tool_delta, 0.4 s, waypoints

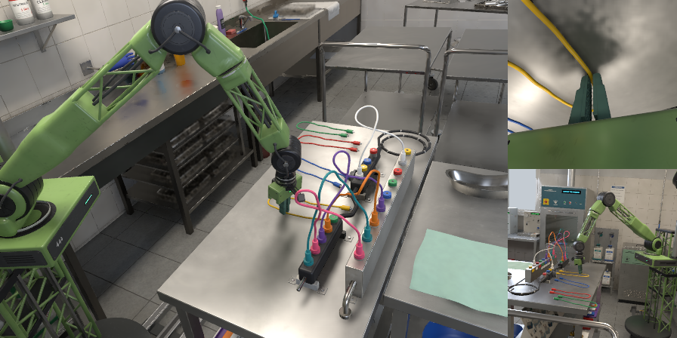R 2 831 1031, -10 99 10, -72 0 -70, 6. Base. Camera 829, -6 53 85, 99 12 0

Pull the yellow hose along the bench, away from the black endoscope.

R498500498500500500501 B500500500
